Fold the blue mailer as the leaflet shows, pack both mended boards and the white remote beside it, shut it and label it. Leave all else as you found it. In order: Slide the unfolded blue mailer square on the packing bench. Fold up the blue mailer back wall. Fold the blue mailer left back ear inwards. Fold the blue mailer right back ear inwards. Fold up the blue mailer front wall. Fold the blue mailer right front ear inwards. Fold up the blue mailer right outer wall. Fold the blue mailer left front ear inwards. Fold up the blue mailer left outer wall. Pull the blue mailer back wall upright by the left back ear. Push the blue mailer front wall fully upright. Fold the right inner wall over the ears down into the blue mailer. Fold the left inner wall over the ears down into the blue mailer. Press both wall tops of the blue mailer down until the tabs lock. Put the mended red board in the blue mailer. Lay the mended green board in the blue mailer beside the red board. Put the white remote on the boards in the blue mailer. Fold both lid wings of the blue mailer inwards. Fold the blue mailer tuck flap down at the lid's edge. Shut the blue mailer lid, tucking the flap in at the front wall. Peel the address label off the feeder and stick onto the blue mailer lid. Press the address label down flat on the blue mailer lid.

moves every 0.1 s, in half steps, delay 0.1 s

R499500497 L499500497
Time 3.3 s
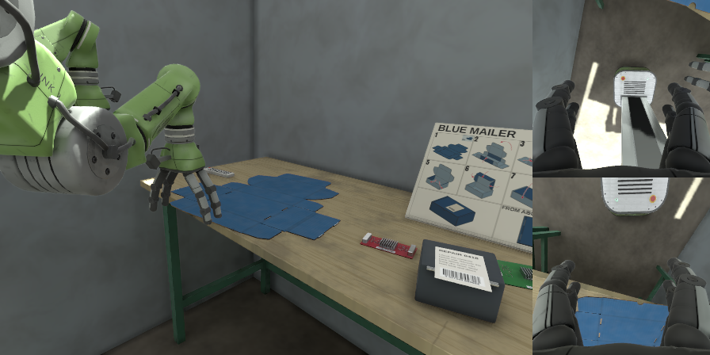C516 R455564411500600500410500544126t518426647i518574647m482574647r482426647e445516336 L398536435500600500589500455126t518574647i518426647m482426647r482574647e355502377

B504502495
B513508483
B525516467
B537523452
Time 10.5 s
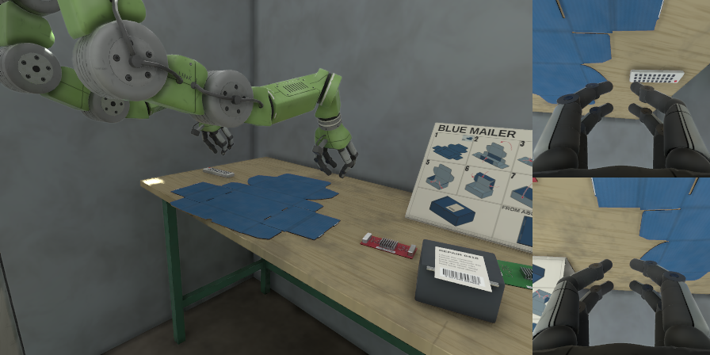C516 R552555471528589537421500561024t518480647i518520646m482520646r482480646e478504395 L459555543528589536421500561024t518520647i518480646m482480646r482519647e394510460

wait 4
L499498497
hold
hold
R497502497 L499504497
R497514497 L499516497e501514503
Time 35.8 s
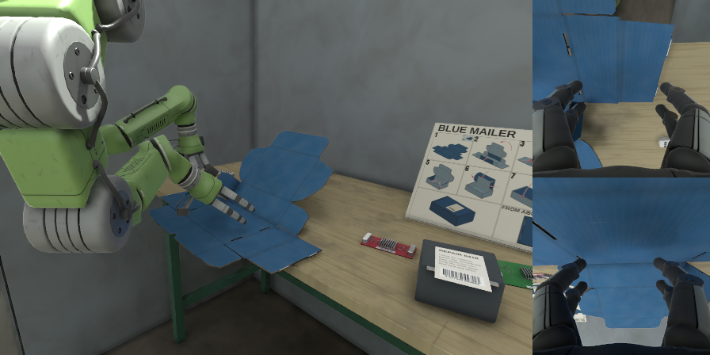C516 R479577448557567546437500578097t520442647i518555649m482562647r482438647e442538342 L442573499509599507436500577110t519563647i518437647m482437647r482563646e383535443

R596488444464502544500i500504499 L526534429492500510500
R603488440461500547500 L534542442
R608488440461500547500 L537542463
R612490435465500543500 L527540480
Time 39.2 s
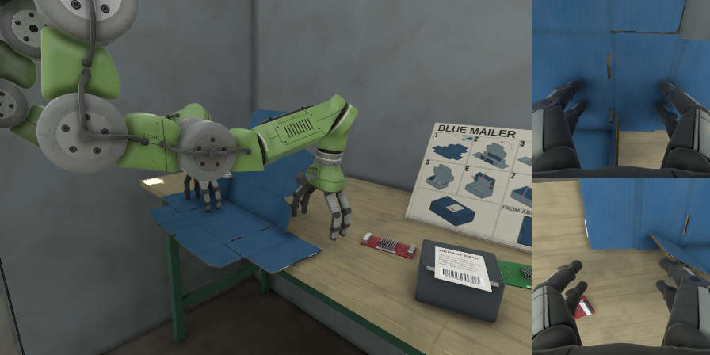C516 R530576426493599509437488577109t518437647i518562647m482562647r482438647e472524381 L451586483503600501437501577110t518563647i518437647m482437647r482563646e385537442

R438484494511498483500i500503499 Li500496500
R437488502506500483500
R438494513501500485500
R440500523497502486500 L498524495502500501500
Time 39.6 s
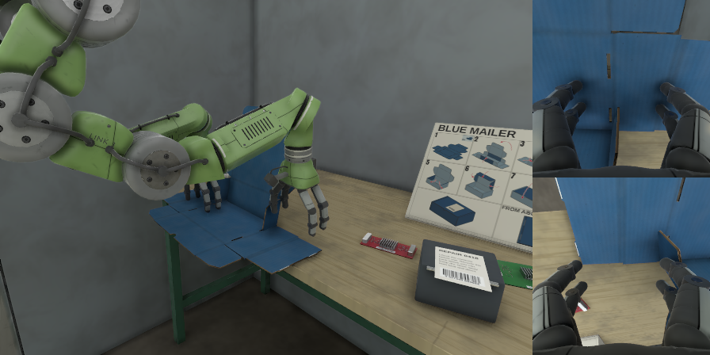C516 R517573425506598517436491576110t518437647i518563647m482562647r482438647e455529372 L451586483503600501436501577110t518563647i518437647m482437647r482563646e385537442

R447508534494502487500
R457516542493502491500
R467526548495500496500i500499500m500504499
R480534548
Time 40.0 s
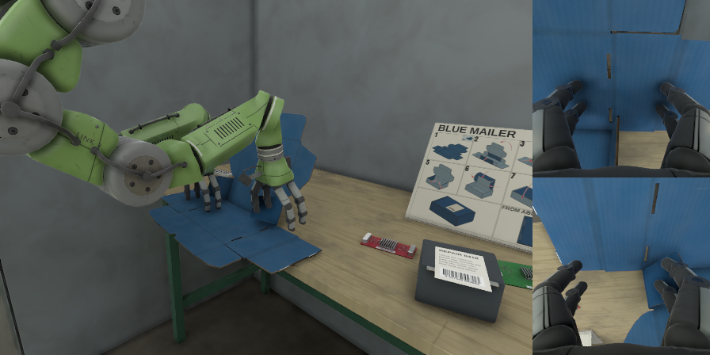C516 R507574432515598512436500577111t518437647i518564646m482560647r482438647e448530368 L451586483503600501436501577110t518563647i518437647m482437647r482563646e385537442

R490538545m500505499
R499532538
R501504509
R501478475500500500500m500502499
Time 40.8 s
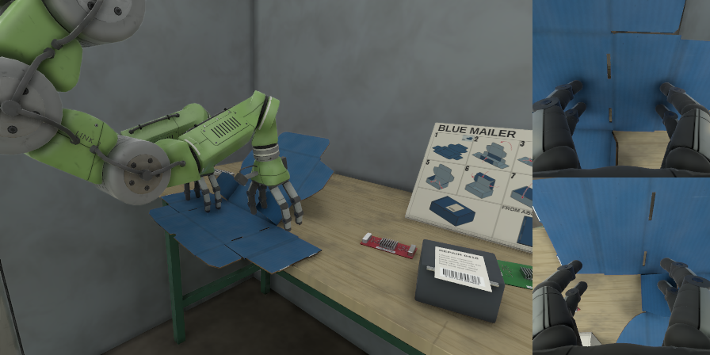C516 R506573428515599509437503577111t518437647i518563646m482565646r482438647e447530368 L451586483503600501436501577110t518563647i518437647m482437647r482563646e385537442

R501482441489508500500m500498501e487494484
R473490458493514495500e472508472 Le492510493
R441498470496520492500e455514455 Li500495500e492508493
R423500478500524489500e449508441 L497520497e492506493
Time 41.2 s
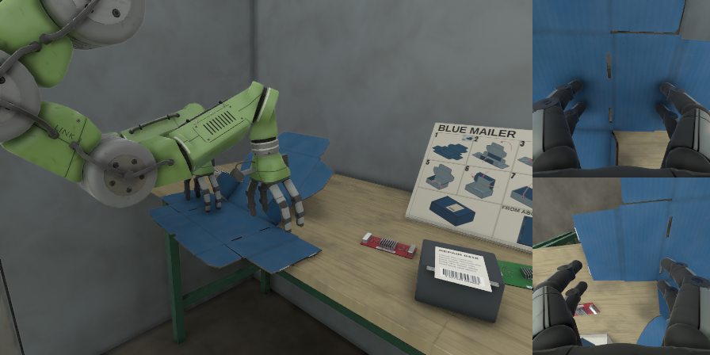C516 R504570417516599502442508581111t518437647i518563646m482563647r482438647e443529364 L451586483503600501436501577110t518563647i518437647m482437647r482563646e385537442

R425504485502522490500e460506442 L498504495e493504495
R442504489503518492500e475504452 L498484495t500497501
R469502493501510496500e488502474 L501462498i500498500
Re496502492 L500452500t501501500i500503500
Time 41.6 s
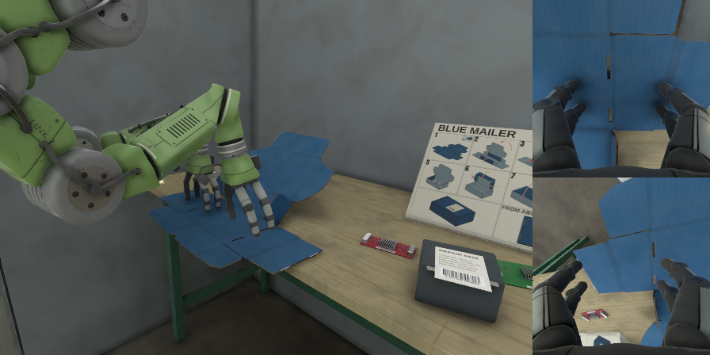C516 R491570414524597501455510589111t518437647i518563646m482563647r482438647e435531352 L451584482502600501436500577112t518560647i518433647m482437647r482563646e385536441

L498470499t500503499i500504500
L498488499t500503499i500504500
hold
hold
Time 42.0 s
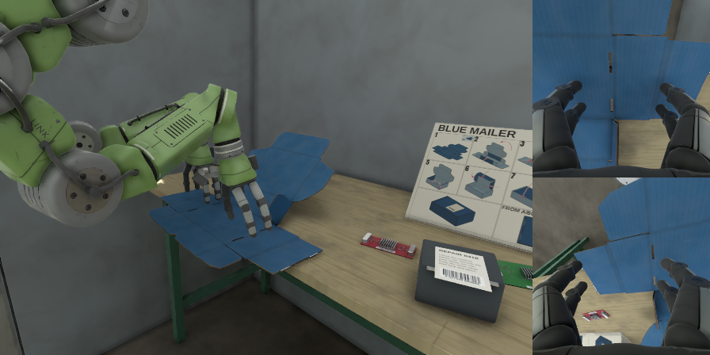C516 R490570413524597501456510589111t518437647i518563646m482563647r482438647e435531351 L451578482503600502436500577110t518563647i518437647m482437647r482563646e385533441

hold
R498500499
L496498499
L497496497
L497498497
hold
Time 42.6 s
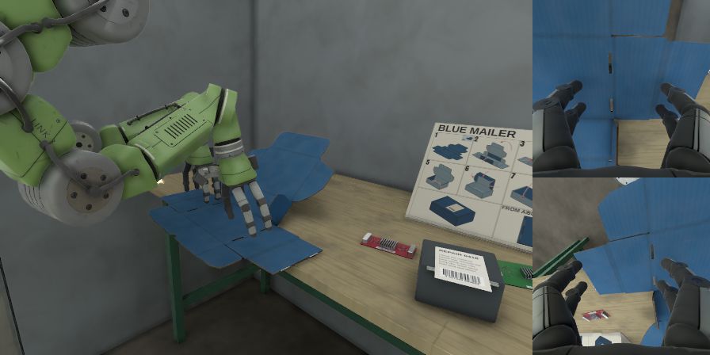C516 R490570413523597501456510589111t518437647i518563646m482563647r482438647e435531351 L450578482503600502436500577110t518563647i518437647m482437647r482563646e385533441

hold
hold
B498500500
B489501498
B475503496
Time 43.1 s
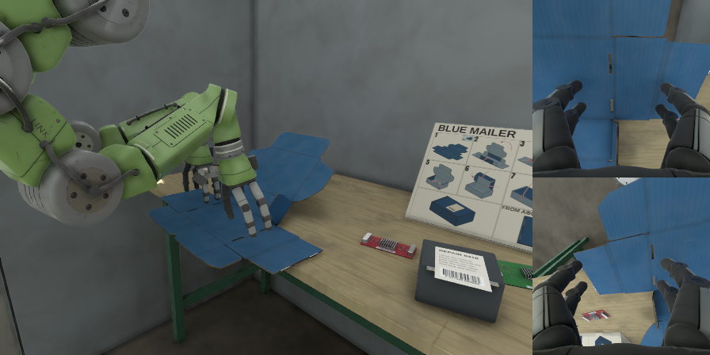C516 R490570413523597501456510589111t518437647i518563646m482563647r482438647e435531351 L450578482503600502436500577110t518563647i518437647m482437647r482563646e385533441

B460505494
B449507493
B441507491
B439507491
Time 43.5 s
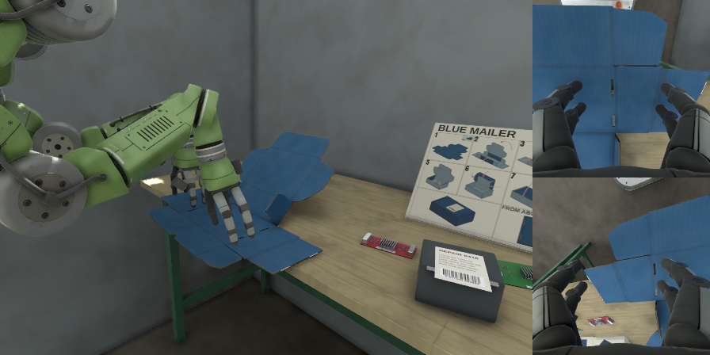C516 R479570404523597500457510590111t518437647i518563646m482563647r482438647e422531341 L440578473502600502438500578110t518563647i518437647m482437647r482563646e373533432

B441507491
B448507492
B458506493
B471503496
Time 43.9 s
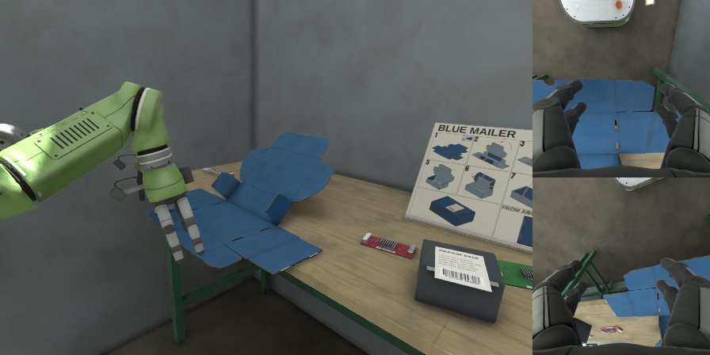C516 R458570386524597500459510591111t518437647i518563646m482563647r482438647e401531327 L421578456503600502440500580110t518563647i518437647m482437647r482563646e355533419

B486501498
hold
hold
hold
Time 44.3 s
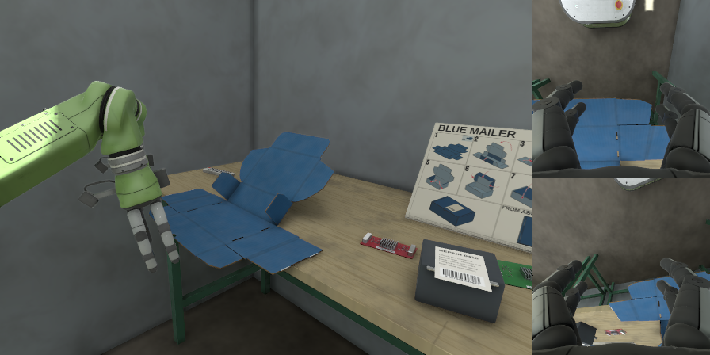C516 R451570381524597500460510591111t518437647i518563646m482563647r482438647e394531323 L415578451503600502440500580110t518563647i518437647m482437647r482563646e349533415

hold
hold
hold
hold
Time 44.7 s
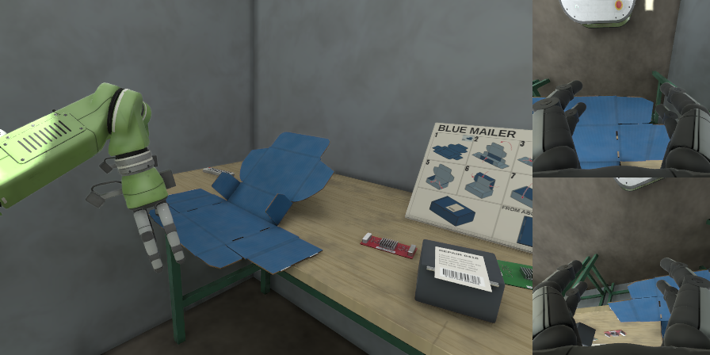C516 R453570382523597499460510591111t518437647i518563646m482563647r482438647e394531323 L416578452503600502440500580110t518563647i518437647m482437647r482563646e349533415

hold
hold
R503508503507498494500 L525500503
R505516508514494486500 L549498505500498500500
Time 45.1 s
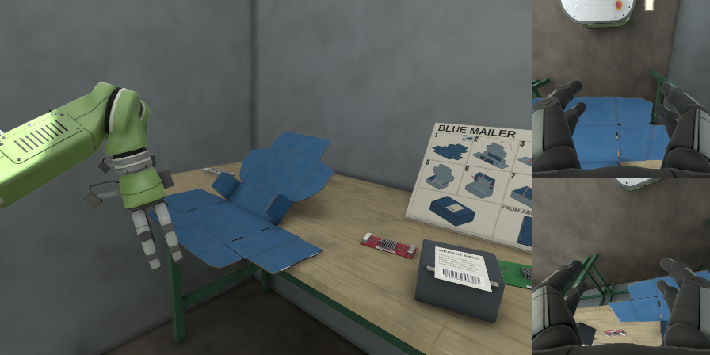C516 R452570382523597499460510591111t518437647i518563646m482563647r482438647e394531322 L416578452503600502440500580110t518563647i518437647m482437647r482563646e349533415

R510526512519490477500 L579498510502498501500
R513530516523488472500 L604498513502496501500
R515536518526488469500 L624500516502496501500
R513540518528490465500 L632498517503496499500
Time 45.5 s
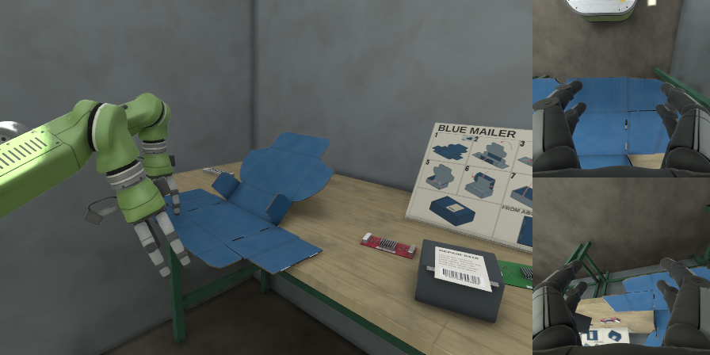C516 R455575385536592513456505590110t518437647i518563646m482563647r482438647e390536316 L431578454501600502439499579110t518563647i518437647m482437647r482563646e362530420

R507550515526492465500 L633498515504496500500
R500558513524494464500 L629498516
R494562511521496465500 L612500514503498499500
R491560512518498468500 L589504514
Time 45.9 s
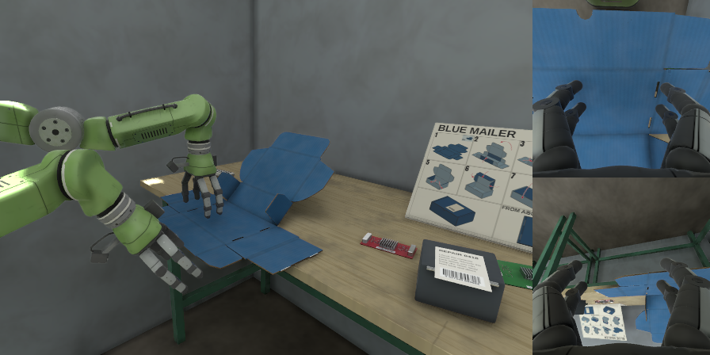C516 R458585389556577531451500587110t518437647i518563646m482563647r482438647e385539303 L459579458499600504437497578110t518563647i518437647m482437647r482563646e387522428

R496550516515498476500 L559518513503498497500
R505538521511498483500 L535530515
R516522525506496489500 L512530509
R526508529504496495500 L500522504
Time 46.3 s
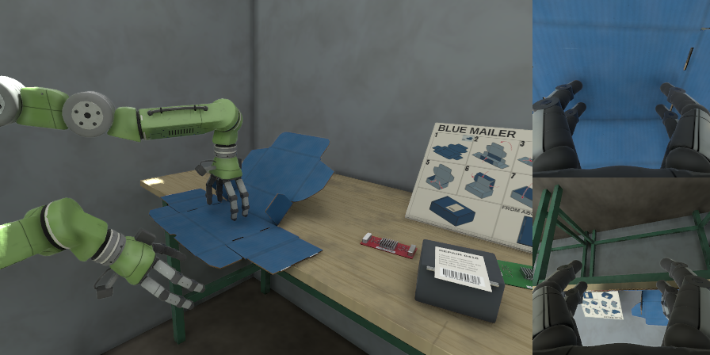C516 R458595393568562539450500587110t518437647i518563646m482563647r482438647e388541298 L473582460499600505436496577110t518563647i518437647m482437647r482563646e401514432

R526502527501496498500 L494520500
R523496524499496502500 L494518498
R520482516492492510500 L493524495500500500500
R519462511486488520500 L493528495
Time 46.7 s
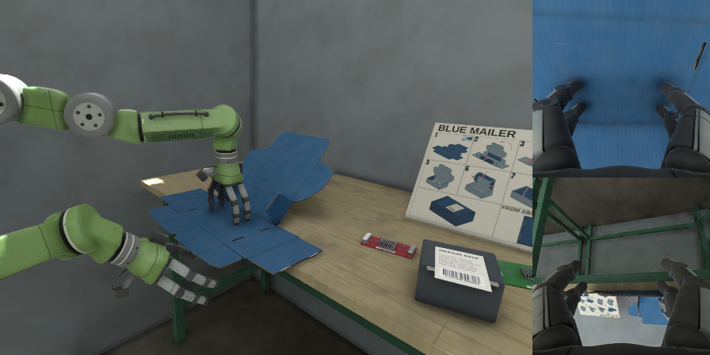C516 R463596398568561542447500585110t518437647i518563646m482563647r482438647e388544304 L473585461501600505436497577111t518563647i518436646m482437647r482563646e401516432

R522446515483484528500 L491528495
R525440518483484530500
R528440521485490522500
R530444524491496514500
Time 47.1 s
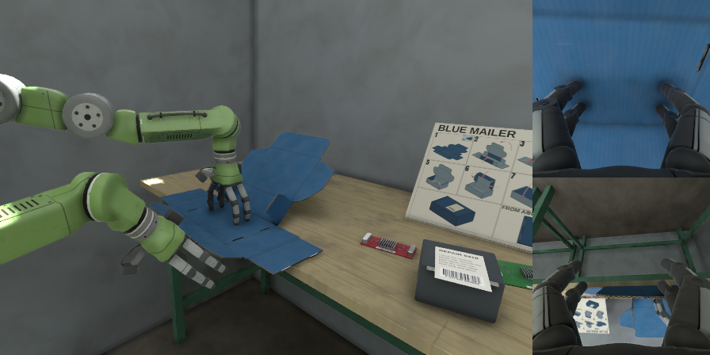C516 R466588400552575541437501578110t518437647i518563646m482564646r482438647e386543313 L474586461503600503435500576111t518563647i518437646m482437647r482563646e400516433

R532452529491500512500 Li500501502
R538458531491502512500m500498500
R543466535491504514500
R546474538490504515500
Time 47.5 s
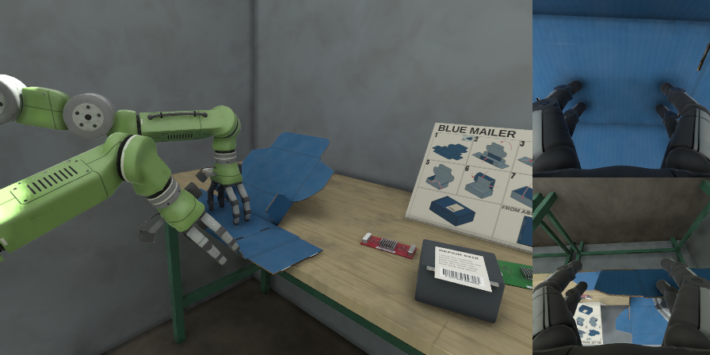C516 R472578405544582537435501576110t518437647i518563646m482563647r482438647e395543325 L474586461503600502436500576111t518563646i518437646m482437647r482563646e400516433

R547484539488502515500
R547494539488502515500
R546506536487504517500m500499501
R539512532487504517500
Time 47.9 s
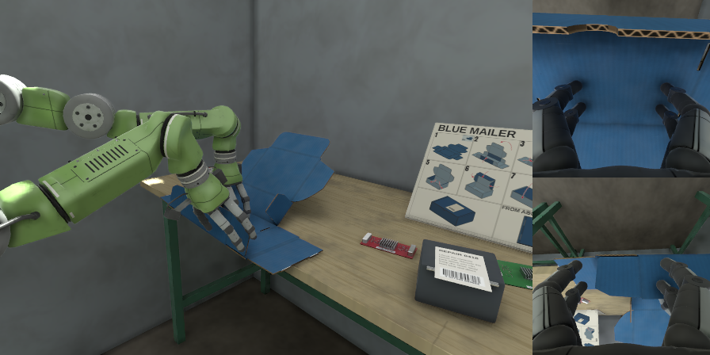C516 R481576412536589530435501576111t518437647i518563646m482563646r482438647e408541339 L474586461503600502436500577110t518563646i518437646m482437647r482563646e400516433

R525508520491502512500
Li500501502
Lt500499501
Rm500498501
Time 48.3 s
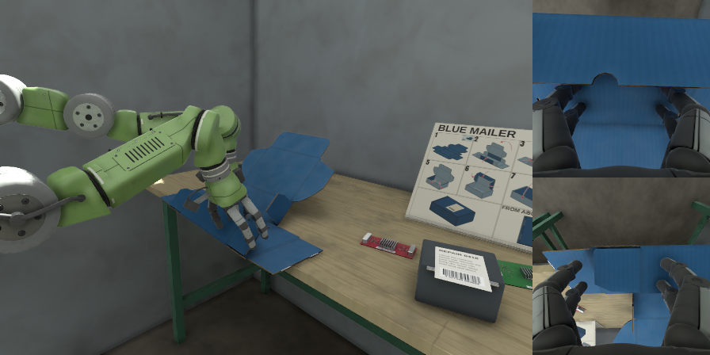C516 R485577416528593524435500576110t518437647i518563646m482564647r482438647e416538347 L474586461503600502436500577111t518563646i518437646m482437647r482563646e400516433

R502502501
R498500499
R485494488501502498500
R469488474501502496500m500497500
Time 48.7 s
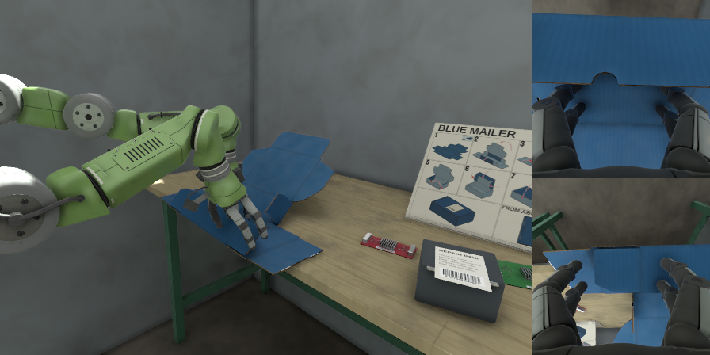C516 R485577416528593525435500576110t518437647i518563646m482563647r482438647e416538347 L474585461503600502436500577110t518563647i518437647m482437647r482563646e400516433

R453490459498502499500 L491526495t500499500
R443496451493502506500
R447508453489502513500
R459518455485500518500 Li500501501
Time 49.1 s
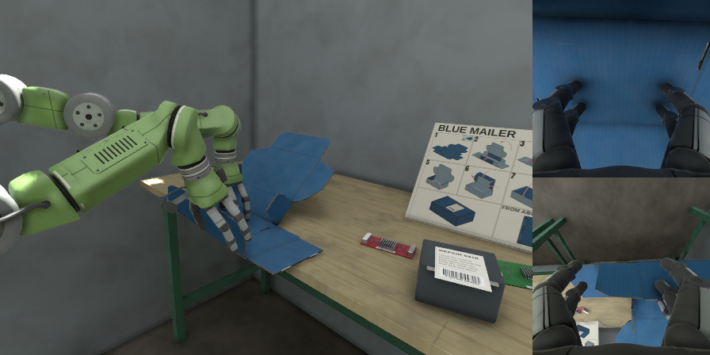C516 R475575407528593523436500577110t518437647i518563646m482561647r482438647e408538340 L474586461503600502436500577110t519563647i518437647m482437647r482563646e401516433

R488520453488500515500m500501500 Lt500499499
R518516447492500510500m500502500
R539512440
R550510435
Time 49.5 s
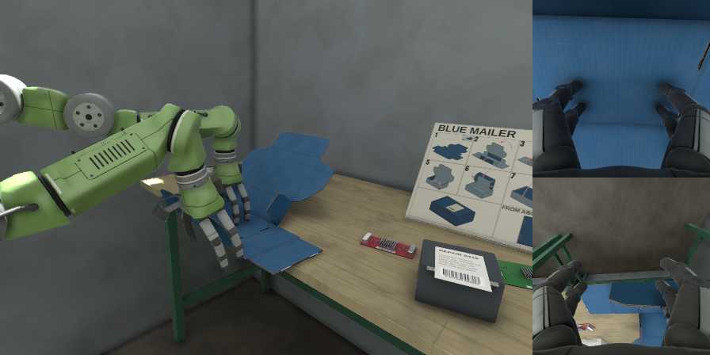C516 R474579397519597517436500577110t518437647i518563646m482562647r482438647e406537337 L474586461503600502436501577110t519562646i518437646m482437647r482563646e400516433

R546510440497500501500
R536506454 Lt500500501
R520504473
R508502490
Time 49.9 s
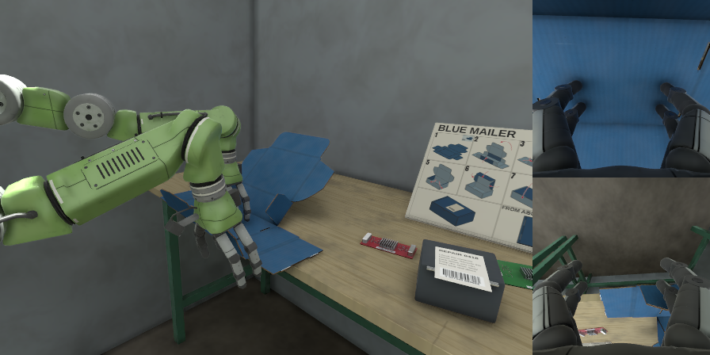C516 R483580386518597516436500577110t518437647i518563646m482563647r482438647e408538337 L474586461503600502436501577110t519563646i518437646m482437647r482563646e400516433

hold
hold
hold
hold
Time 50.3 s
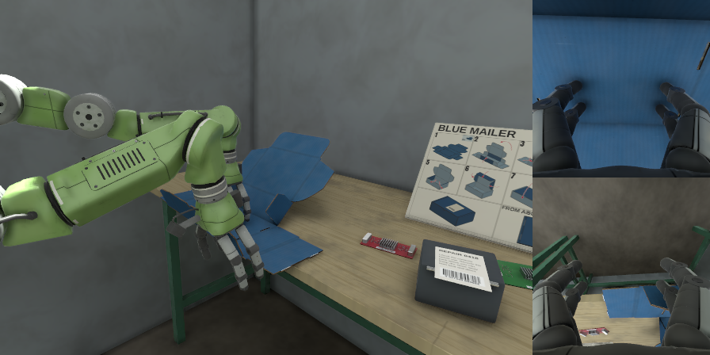C516 R483580385519597516436500577110t518437647i518563646m482563647r482438647e408538337 L474586461503600502436500577110t519563647i518437646m482437647r482563646e400516433

R502500501 Li500501502
hold
Lt499500500
hold
Li500501501
Lt500501500
R509496505
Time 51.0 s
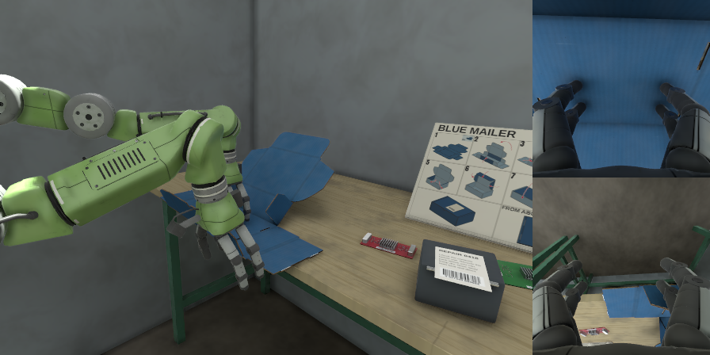C516 R483580385519597515436500577110t518437647i518563646m482563647r482438647e408538337 L474586461503600502436501577110t518563647i518437647m482437647r482563646e400516433

R522486515501500503500
R535480528502498507500
R542480537501498509500
R544482542500498511500
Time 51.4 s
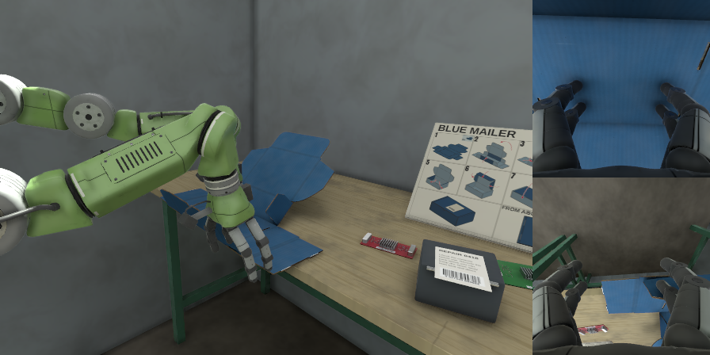C516 R488578389515597516435498576110t518437647i518563646m482563647r482438647e413536340 L474586461503600502436501577110t518563647i518437647m482437647r482563646e400516433

R543484546498500512500
R539486551495500513500
R533488555491500514500
R525492558489500513500
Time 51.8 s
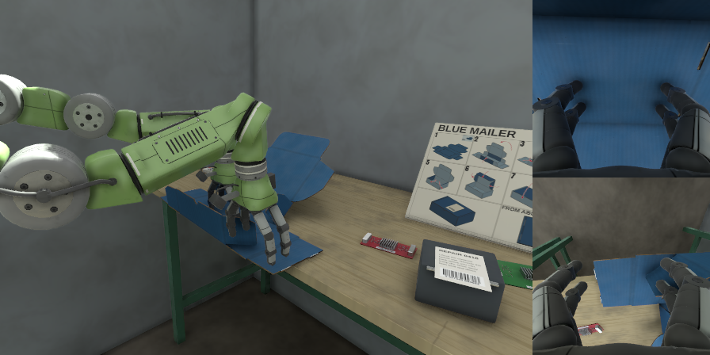C516 R497575399506599513435494576110t518437647i518563646m482562647r482438647e428530349 L474586461503600502436501577110t518563647i518437647m482437647r482563646e400516433

R515498563488500510500
R504504563486500508500m500501499 Lt500499500
R492508561488502504500
R480512554491502501500m500502499 Li500500501
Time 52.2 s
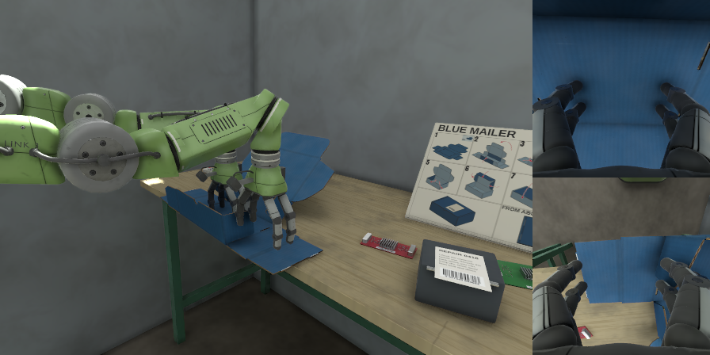C516 R499575412499600503436496576110t518437647i518563646m482562647r482438647e439522361 L474586461503600502436501577110t518563647i518437647m482437647r482563646e400516433

R467518550494500498500m500501500
R458520538
R450524526
R448524513i500502500 Li500501500
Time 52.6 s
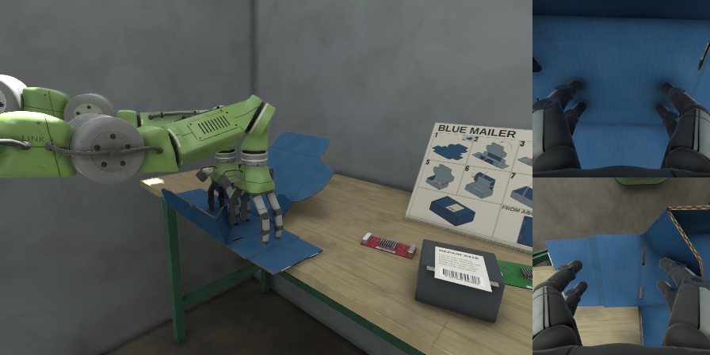C516 R492578421499600500436500577109t518437647i518562647m482563646r482438647e438521367 L474586461503600502436501577110t518563647i518437647m482437647r482563646e400516433

R449520500
R462514494
R482506496500500500500i500502500 Li500501501
R496502499 Li500501502
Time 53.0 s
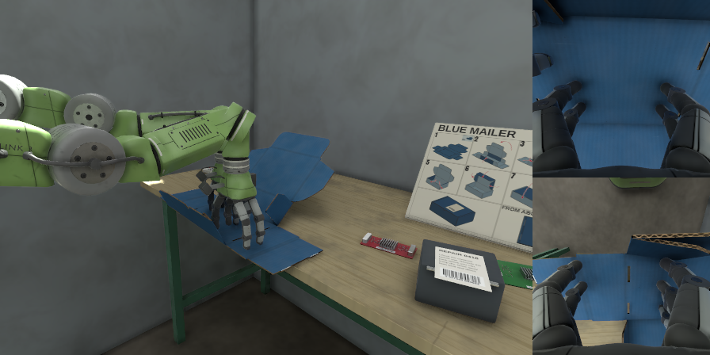C516 R483582421500600500436500577110t518437647i518563647m482563646r482438647e431525365 L474586461503600502436500577111t518563646i518437645m482437647r482563646e400516433

hold
hold
hold
hold
R520494503
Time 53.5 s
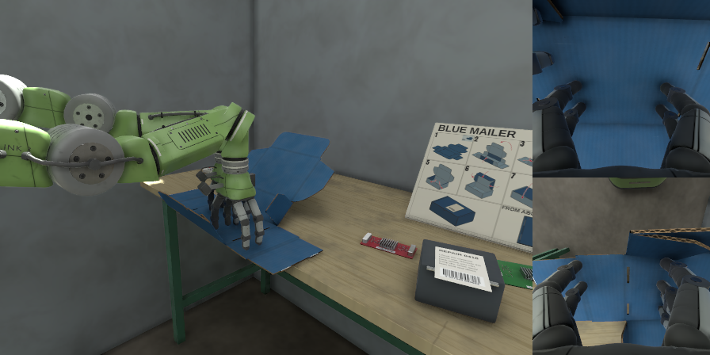C516 R482582421500600500436500577110t518437647i518563647m482563646r482438647e431525365 L474586461503600502436500577111t518563646i518437646m482437647r482563646e400516433

R541486505 Lt501500500i500501502
R561474497
R569470481501500498500e540486506 Li500502502e501506492
R571470458505500493500i500499500 Li500502502
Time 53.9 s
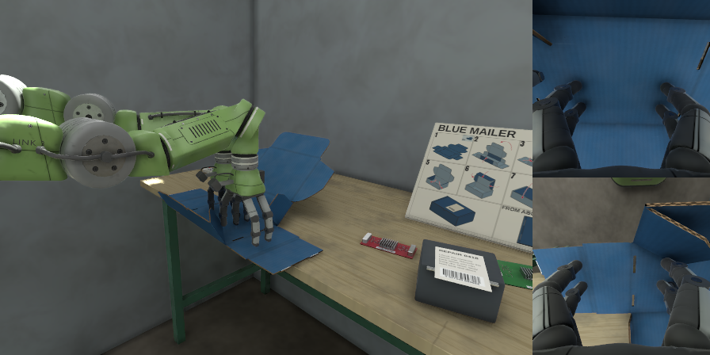C516 R490579422500600500436500577111t518437647i518564647m482563646r482438647e436522367 L474586461503600502436500577111t519563646i518437646m482437647r482563646e400516433

R566474441509500488500
R551478442509500488500
R534486453509502488500 Lt499500500
R508498462510510485500
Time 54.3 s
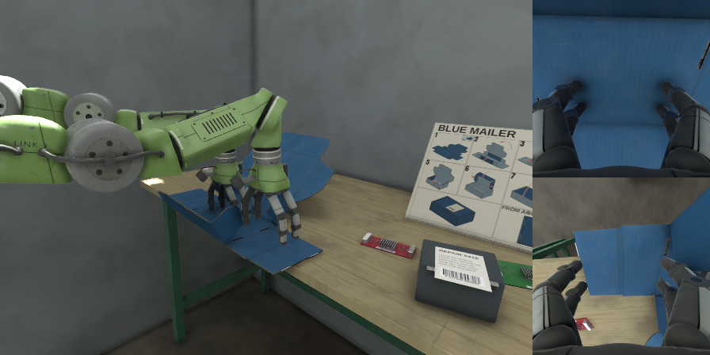C516 R503573412505600505436500577110t518437647i518563647m482563646r482438647e440523362 L474586461503600502436501577110t519563646i518437647m482437647r482563646e400516433

R480510463512520479500 Lt499500501
R455518454516532470500
R441524442521540461500
R436530438524542453500
